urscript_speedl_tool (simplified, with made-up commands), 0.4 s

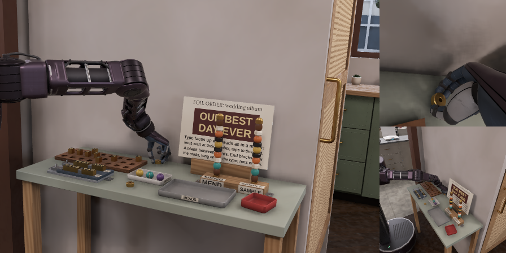R -92 449 1480, 0 100 0, 90 0 44, 17, tips 13 25 104, 20 54 105, 4 55 105, -8 33 51, -18 33 46. Base. Camera 462, 1 21 98, 100 -5 0

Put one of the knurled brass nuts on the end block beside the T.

speedl(in_tool([0.015, -0.103, -0.099, 0.00, 0.00, -0.51]), a=5)
rq_move(248)
set_thumb([0.000, 0.000, 0.000])
set_index([0.000, 0.000, 0.000])
set_middle([0.000, 0.000, 0.000])
set_ring([0.000, 0.000, -0.002])
set_little([-0.001, 0.000, -0.004])
set_base([0.000, 0.000, 0.000])
